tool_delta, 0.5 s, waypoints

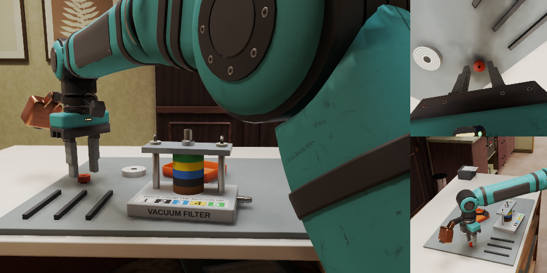R -255 188 684, 0 100 0, -57 0 -82, 38. Base. Camera 231, 0 17 99, 100 0 0

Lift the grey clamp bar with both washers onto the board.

R620486403500499566488 B500500500
